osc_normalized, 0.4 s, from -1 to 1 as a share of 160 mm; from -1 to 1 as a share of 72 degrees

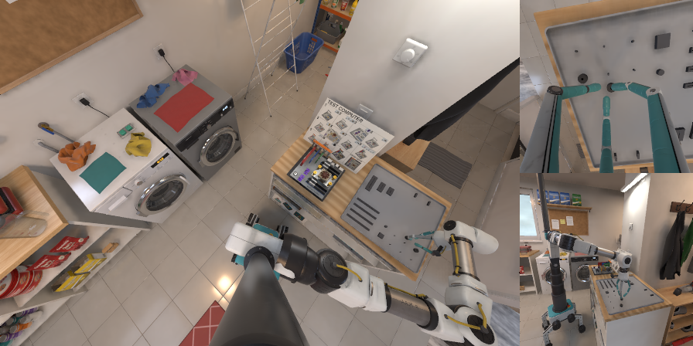R 338 -764 53, 0 0 -100, 84 54 0, 23, tips 0 -19 198, 16 9 198, -14 9 198. Base. Camera 33 7 1063, 34 14 -93, 37 -93 -1

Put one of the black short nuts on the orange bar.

[0.005, 0.009, -0.004, 0.000, 0.000, 0.000, 0.63, 0.000, 0.000, 0.000, 0.000, 0.000, 0.000, 0.000, 0.000, 0.000, 0.000, 0.000, 0.000]
